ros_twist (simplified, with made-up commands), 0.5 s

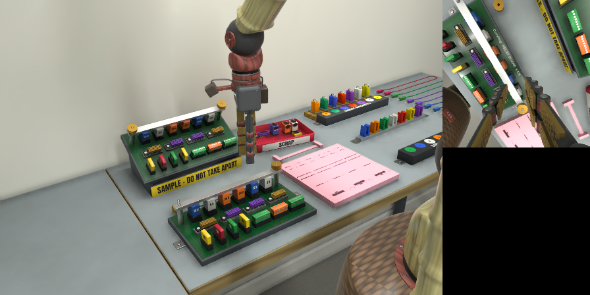R 542 22 133, 0 -1 -100, 88 -47 0, 34. Base. Camera -160 514 589, 77 -45 -46, -53 -84 -6

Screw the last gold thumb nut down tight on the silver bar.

twist: {linear: {x: 0.049, y: 0.164, z: -0.029}, angular: {x: 0.00, y: 0.02, z: 1.86}}
gripper: {position: 0.034}
cmd_vel: {linear: {x: 0.000, y: 0.000}, angular: {z: 0.000}}
